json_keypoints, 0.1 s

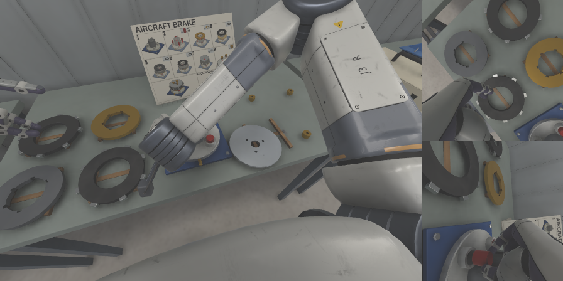R 437 -11 92, 36 -44 -82, 77 64 0, 9, tips 16 31 124, 15 64 125, 7 45 63, -10 43 55, -22 42 51. L 467 252 253, -1 -77 -64, 0 -64 77, 96, tips 15 12 123, 24 -105 124, 6 -106 125, -10 -40 66, -22 -39 60. Base. Head -17 53. Camera 121 -22 478, 58 -18 -80, -30 -95 0
{"right": {"points": [393.1, 41.9, 190.3, 425.4, -19.9, 91.6, 447.7, -1.6, 91.6], "thumb": [15.5, 30.7, 124.0], "index": [15.4, 64.4, 125.1], "middle": [6.9, 44.8, 63.0], "ring": [-10.4, 43.3, 55.5], "little": [-22.0, 41.9, 50.8]}, "left": {"points": [467.3, 344.1, 329.8, 466.3, 214.9, 296.9, 466.7, 289.6, 208.2], "thumb": [15.1, 12.3, 123.0], "index": [23.9, -105.4, 124.3], "middle": [6.0, -106.2, 125.3], "ring": [-10.2, -39.9, 66.4], "little": [-21.7, -38.7, 59.8]}, "base": [0.0, 0.0, 0.000], "head": [-0.303, 0.920]}

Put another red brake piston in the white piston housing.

{"right": {"points": [392.5, 40.0, 188.3, 428.2, -19.0, 89.6, 443.7, -6.3, 89.6], "thumb": [20.2, 69.7, 104.5], "index": [23.3, 24.2, 103.1], "middle": [6.9, 44.8, 62.9], "ring": [-10.6, 43.6, 55.3], "little": [-21.5, 41.9, 50.7]}, "left": {"points": [467.2, 344.1, 329.8, 466.3, 215.0, 297.0, 466.7, 289.6, 208.2], "thumb": [15.1, 12.0, 123.1], "index": [23.1, -105.7, 124.2], "ring": [-10.2, -40.0, 66.4], "little": [-21.1, -38.7, 60.2]}}
